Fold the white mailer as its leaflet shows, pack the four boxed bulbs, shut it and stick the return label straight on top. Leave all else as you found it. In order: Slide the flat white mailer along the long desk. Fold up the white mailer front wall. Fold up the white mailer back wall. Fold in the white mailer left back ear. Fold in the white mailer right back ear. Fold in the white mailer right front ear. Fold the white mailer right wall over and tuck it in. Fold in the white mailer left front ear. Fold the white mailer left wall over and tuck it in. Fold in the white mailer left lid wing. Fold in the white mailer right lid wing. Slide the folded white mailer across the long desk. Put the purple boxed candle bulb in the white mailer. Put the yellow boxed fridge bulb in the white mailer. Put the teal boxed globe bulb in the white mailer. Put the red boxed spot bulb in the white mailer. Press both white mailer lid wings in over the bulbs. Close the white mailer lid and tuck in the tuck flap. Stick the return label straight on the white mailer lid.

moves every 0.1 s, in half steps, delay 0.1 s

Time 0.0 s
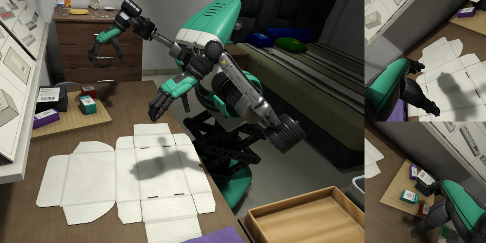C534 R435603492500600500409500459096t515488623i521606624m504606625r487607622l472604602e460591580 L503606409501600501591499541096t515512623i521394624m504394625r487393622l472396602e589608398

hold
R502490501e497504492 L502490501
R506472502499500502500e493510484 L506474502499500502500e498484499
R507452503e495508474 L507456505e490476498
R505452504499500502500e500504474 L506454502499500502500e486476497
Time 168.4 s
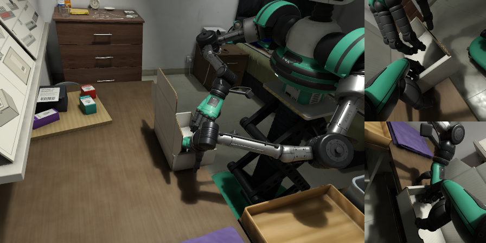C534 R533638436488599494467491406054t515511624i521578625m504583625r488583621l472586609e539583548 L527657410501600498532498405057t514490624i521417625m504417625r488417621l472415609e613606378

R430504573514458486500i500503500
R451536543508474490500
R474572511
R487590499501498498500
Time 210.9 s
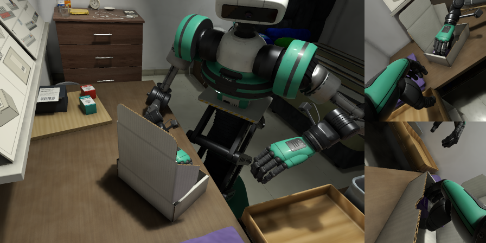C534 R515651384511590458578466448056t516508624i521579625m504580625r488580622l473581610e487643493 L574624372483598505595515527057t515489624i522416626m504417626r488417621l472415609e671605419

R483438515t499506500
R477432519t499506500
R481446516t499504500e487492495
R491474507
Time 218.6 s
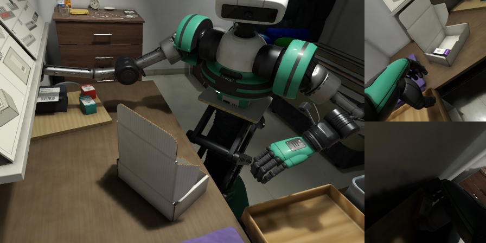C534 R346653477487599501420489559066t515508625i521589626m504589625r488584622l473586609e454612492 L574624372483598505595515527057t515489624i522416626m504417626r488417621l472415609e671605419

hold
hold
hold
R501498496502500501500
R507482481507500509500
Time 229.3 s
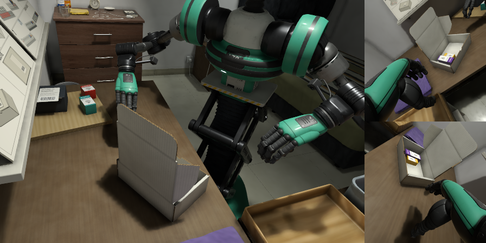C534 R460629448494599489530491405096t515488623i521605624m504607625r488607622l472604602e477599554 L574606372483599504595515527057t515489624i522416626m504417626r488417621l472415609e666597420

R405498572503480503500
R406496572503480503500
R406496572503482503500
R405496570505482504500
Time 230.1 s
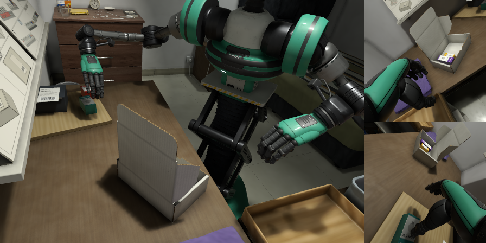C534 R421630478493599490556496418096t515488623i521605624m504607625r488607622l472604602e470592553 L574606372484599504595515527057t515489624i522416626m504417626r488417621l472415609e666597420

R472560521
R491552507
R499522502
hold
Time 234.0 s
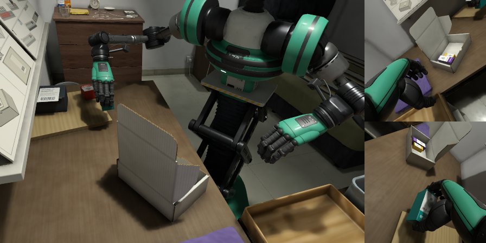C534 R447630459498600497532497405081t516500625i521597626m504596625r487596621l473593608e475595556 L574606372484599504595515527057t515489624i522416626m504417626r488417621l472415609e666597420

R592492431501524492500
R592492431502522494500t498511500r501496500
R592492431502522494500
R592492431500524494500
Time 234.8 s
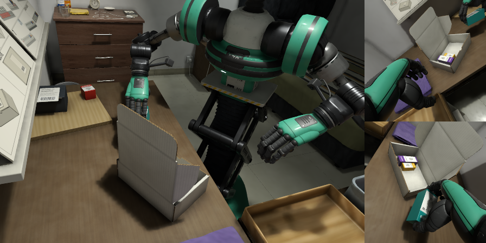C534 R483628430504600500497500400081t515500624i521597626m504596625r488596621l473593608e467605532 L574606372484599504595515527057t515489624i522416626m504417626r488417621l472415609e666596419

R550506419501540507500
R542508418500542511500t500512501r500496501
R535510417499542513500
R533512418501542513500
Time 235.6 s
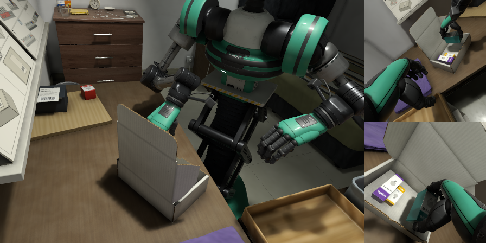C534 R500631395490599503439496421081t516500624i521597626m504596625r488596622l473593608e488617483 L574606372484599504595515527057t515489624i522416626m504417626r488417621l472415609e666597420

hold
hold
hold
hold
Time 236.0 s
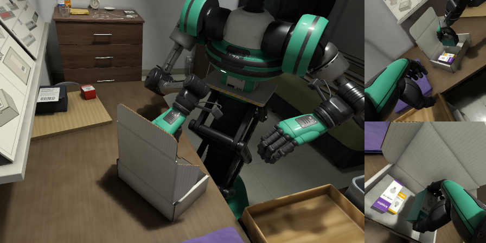C534 R500631393488599504436495423081t516500624i521597626m504596625r488596622l473593608e489617482 L574606372484599504595515527057t515489624i522416626m504417626r488417621l472415609e666597420

R500522494
R499546491
R498558495
R498558499
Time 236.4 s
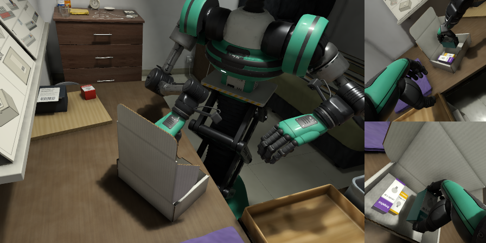C534 R500640392488599504436495423081t516500624i521597626m504596625r488596622l473593608e490619484 L574606372484599504595515527057t515489624i522416626m504417626r488417621l472415609e666597420

R503556499
R503552499
R506540496
R507528494
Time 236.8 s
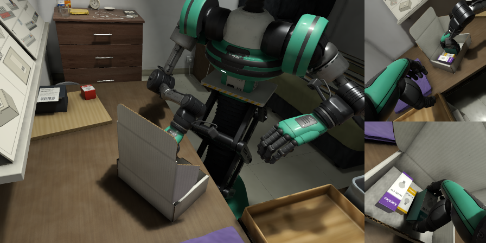C534 R501651391488599504436495423081t516500624i521597626m504596625r488596622l473593608e491620487 L574606372484599504595515527057t515489624i522416626m504417626r488417621l472415609e666597420

R506514496
R503504499
hold
hold
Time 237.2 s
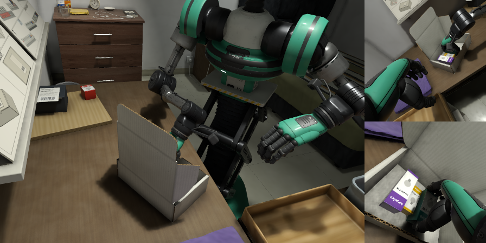C534 R501653390488599504436495423081t516500624i521597626m504596625r487596622l473593608e492621487 L574606372484599504595515527057t515489624i522416626m504417626r488417621l472415609e666597420

Rt500506500i500499500m500498500r500499500l500501500
Rt501500500i500499500m500499500r500500501l500501500
Rt500499500i500501500m500501500r500501500
Rt500499500i500502500m500502500r500502500l500501499
Rt499499500i500503500m500503500r500503500l500503499
Rt500498500m500503500r500503500l500504498
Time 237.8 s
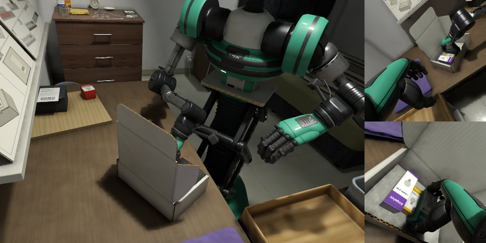C534 R501653390488599504436495423085t516498624i521599626m504597625r487597622l474593608e492621487 L574606372484599504595515527057t515489624i522416626m504417626r488417621l472415609e666597420

Rt499493500i500505499m500505500r500505500l499507497
Ri500505499l499507497
Ri500503499l499507497
Ri500499500l499504498
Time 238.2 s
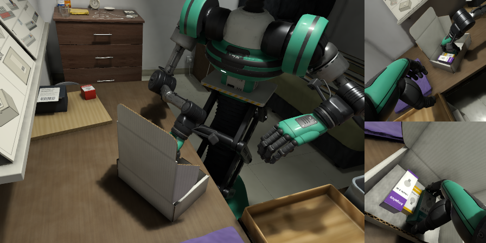C534 R501653390488599504436495423096t515491624i521605624m504602625r487602622l473600605e492621487 L574606372484599504595515527057t515489624i522416626m504417626r488417621l472415609e666597420

Ri500498501
hold
hold
hold
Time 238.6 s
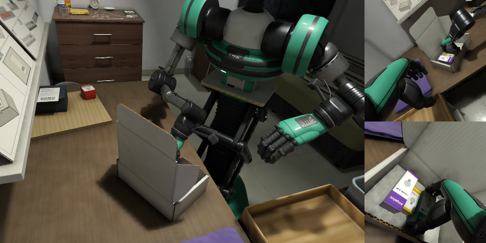C534 R501653390488599504436495423096t515490624i521602625m504602625r487603622l472602604e492621487 L574606372484599504595515527057t515489624i522416626m504417626r488417621l472415609e666597420

R499484502e491496496
R499454504e487492490
R493424512500496500500e481488494
R487404527498490499500e473486504
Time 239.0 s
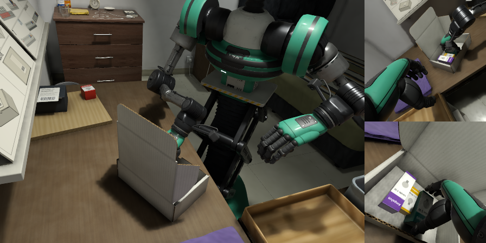C534 R501646391488599503437495423096t515491624i521603625m504602625r487603622l472602604e489619486 L574606372484599504595515527057t515489624i522416626m504417626r488417621l472415609e666597420

R477416551498476499500
R472452575497456497500
R466480590495442496500
R466490596495436496500
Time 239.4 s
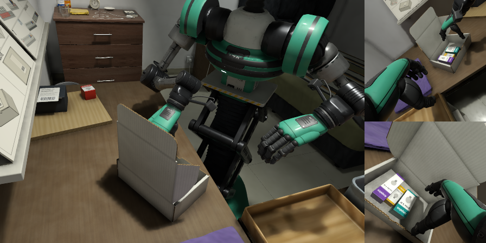C534 R495631406489599497462493408096t515491624i521603625m504602625r487603622l472602604e477617503 L574606372483599505595515527057t515489624i522416626m504417626r488417621l472415609e666597420

R461492597495438496500
R454494598495442496500
R453494591496452499500
R456494573498468499500e453370602
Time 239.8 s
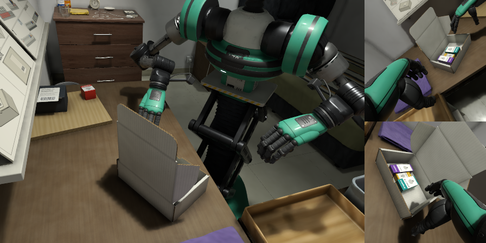C534 R488630424493599490500490400096t515491624i521603625m504602625r487603622l472602604e463597535 L574606372483599504595515527057t515489624i522416626m504417626r488417621l472415609e666597420

R456498556500480500500e463370571
R457500549500484500500e465344549
R461500545500488500500
R468498537499490502500e480308486
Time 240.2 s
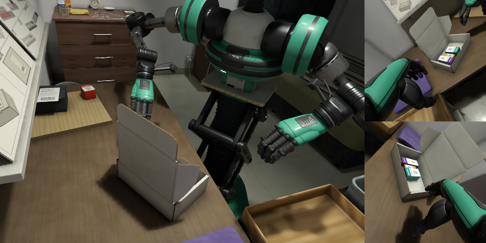C534 R479630436494599488515489402096t515491624i521603625m504602625r487603622l472602604e455563546 L574606372484599505595515527057t515489624i522416626m504417626r488417621l472415609e666597420

R470498531501492503500e497344475
R468498532502494501500e511386483
R467500534502494501500e517410483
R454500546499492502500e528392468
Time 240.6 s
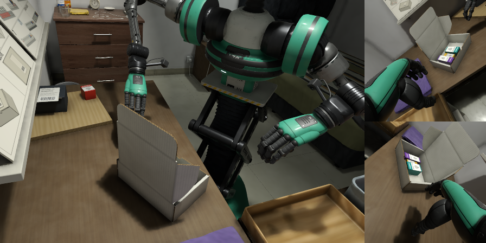C534 R472629443493599488521490403096t515491624i521603625m504602625r487603622l472602604e456536541 L574606372484599505595515527057t515489624i522416626m504417626r488417621l472415609e666597419

R437500565500490504500e541364435
R422498577500488504500e546376417
R420498582500484504500e535422434
R418498586500484504500e519466475
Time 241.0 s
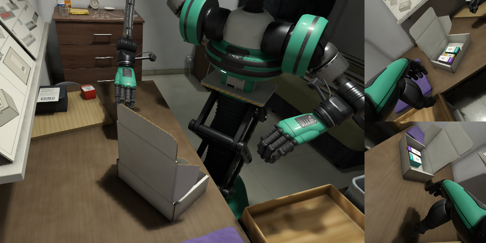C534 R457629458491599487529490405096t515491624i521603625m504602625r487603622l472602604e465512528 L574606372484599504595515527057t515489624i522416626m504417626r488417621l472415609e666597419

R416500587502484505500e507490494
R415502589502484505500e499500493
R416502587502484505500
R416500585500484504500
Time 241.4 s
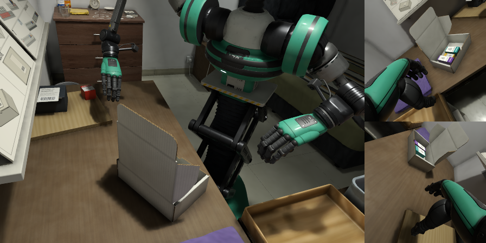C534 R439629477489598486541491409096t515491624i521603625m504602625r487603622l472602604e465511527 L574606372484599504595515527057t515489624i522416626m504417626r488417621l472415609e666597420

R416502585500484504500
R416502587502484505500
R416500587502486505500e474538505
R419504584502486505500e473546509
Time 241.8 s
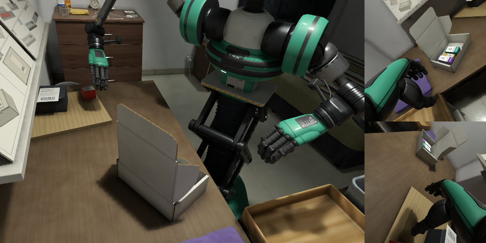C534 R419628498487598484553493415096t515491624i521603625m504602625r487603622l472602604e460518529 L574606372483599504595515527057t515489624i522416626m504417626r488417621l472415609e666597420

R424514577500486506500e470558516
R439532562500490504500
R467558534501494503500
R489560511
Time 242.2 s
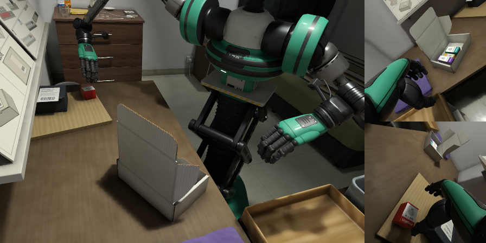C534 R407633511486598483560495420096t515491624i521603625m504602625r487603622l472602604e454532533 L574606372483599504595515527057t515489624i522416626m504417626r488417621l472415609e666597420

R500532500
R501508498
hold
hold
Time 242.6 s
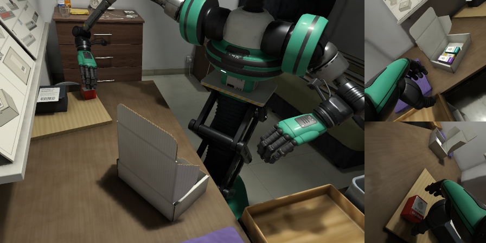C534 R406640511485598483560495420096t515491624i521603625m504602625r487603622l472602604e453535534 L574606372484599504595515527057t515489624i522416626m504417626r488417621l472415609e666597420

R497520497t500506500i500495500m500495500r500496500l500496502
R496540494500502500500i500490500r500491500l500492504
R497548497t500506500i500495500m500495500r500491500
R499540497t500505500i500496500m500495500r500496500l500498501
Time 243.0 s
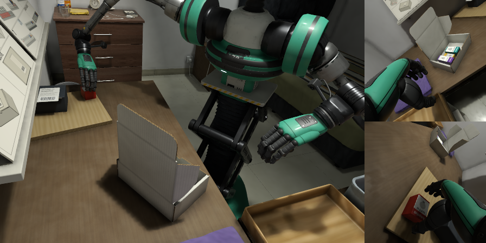C534 R406647511486598483559495420084t515497624i521594626m504598625r487595622l472596607e452541535 L574606372484599504595515527057t515489624i522416626m504417626r488417621l472415609e666597420

R500524500t500504500i500498500m500495500r500498500l500499501
Rt500505501i500497500m500499500
Rt500502500i500499500m500498500
hold
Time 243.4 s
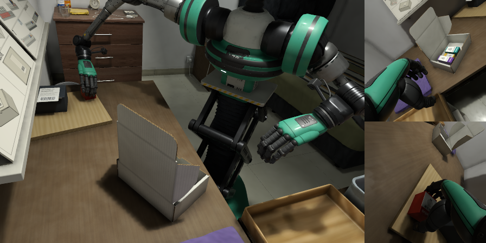C534 R406650511485598483559495420076t515502625i521592626m504594625r488593622l472594607e452544536 L574606372484599504595515527057t515489624i522416626m504417626r488417621l472415609e666596420

Rt500501500i500498500m500497500r500498500l500492502
Rt500507500i500492500m500493500r500493500l500486502
Rt500512500i500489500m500488500r500489500l500484501
Rt500511500i500489500m500488500r500489500l500494500
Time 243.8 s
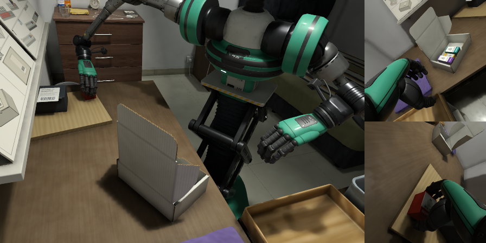C534 R406650511485598483559495420063t515508625i521585626m504586625r488587622l472581609e452544536 L574606372484599504595515527057t515489624i522416626m504417626r488417621l472415609e666596420

Rt500510500i500489500m500488500r500489500l500496500
Rt500501500i500500499m500501500r500500499l500502500
Rt500507500i500500499m500502500r500500499
Rt500513499i500499499m500502499r500499500
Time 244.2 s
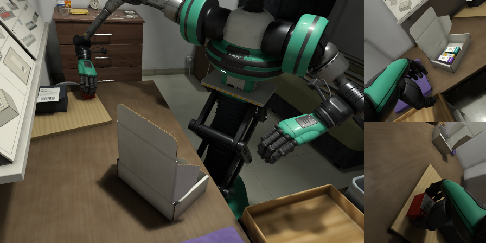C534 R406650511485598483559495420057t516510625i521582625m504583625r487583621l472580609e452544536 L574606372484599504595515527057t515489624i522416626m504417626r488417621l472415609e666596420

Ri500496500m500499499r500499500
Rt499512499i500493500m500495499l500499500
Ri500492500l500498500
hold
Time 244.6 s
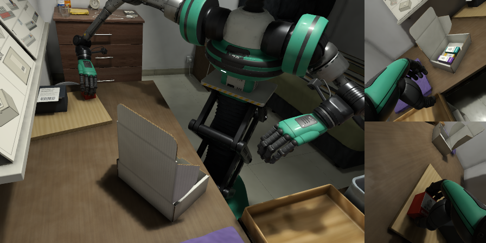C534 R406650511485598483559495420055t515512625i521582625m504582625r487583622l472579609e452544536 L574606372484599504595515527057t515489624i522416626m504417626r488417621l472415609e666596420

hold
Rt500512499
R500498500
R501488498
R501474498
R501458496
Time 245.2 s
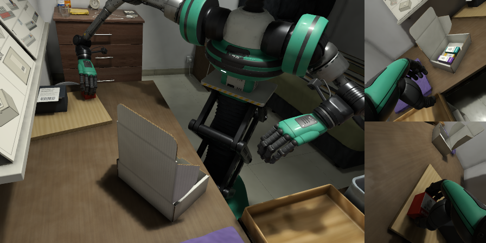C534 R405648510485597483559495420055t515512625i521582625m504582625r487583622l472578609e452542536 L574606372484599504595515527057t515489624i522416626m504417626r488417621l472415609e666596420

R506446491501504503500
R512436475500510504500
R522432457502516505500e528414473
R534440436503526508500e537408472
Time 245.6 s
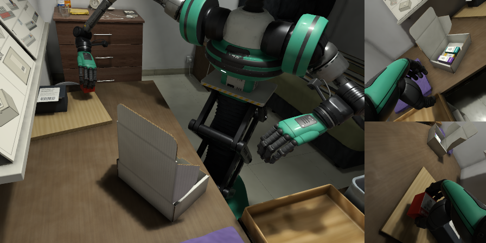C534 R408634505481597485554498416055t515512625i521582625m504582625r487583622l472578609e456527532 L574606372484599504595515527057t515489624i522416626m504417626r488417621l472415609e666597420

R546452417503534510500e547412480
R559466407503536510500e549428491
R566480406501536509500e543448504
R571486410498532506500
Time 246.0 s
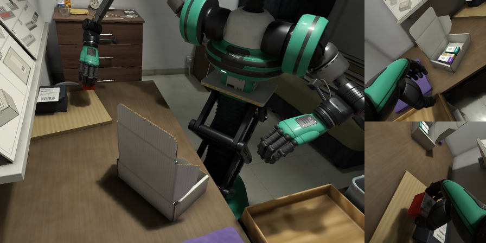C534 R419627486471596494529503404055t515512625i521582625m504582625r487583622l472578609e466511529 L574606372484599505595515527057t515489624i522416626m504417626r488417621l472415609e666597419

R575486416497526503500
R581488421494520498500
R584490424493518495500
R584494426492518493500
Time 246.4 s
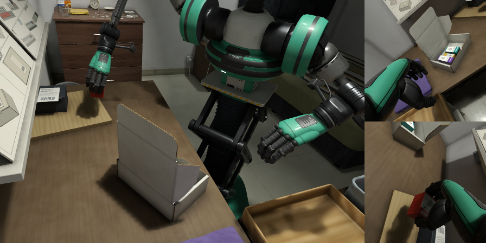C534 R434624470470595496514500401055t515512625i521582625m504582625r487583622l472578609e469512540 L574606372484599504595515527057t515489624i522416626m504417626r488417621l472415609e666597419

R584498426494518489500
R583500421495518485500
R580502418499522480500
R576508418505524476500
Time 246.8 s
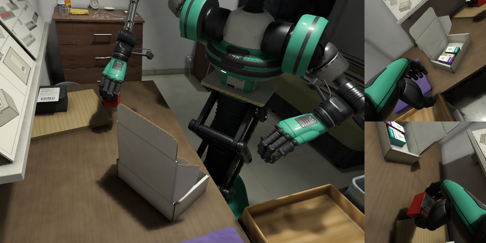C534 R452624453479598496499496400055t515512625i521582625m504582625r487583622l472578609e461536550 L574606372484599504595515527057t515489624i522416626m504417626r488417621l472415609e666597420

R575510420508526475500
R580508429510526476500
R589504434508524480500e491688425
R595500441506522490500
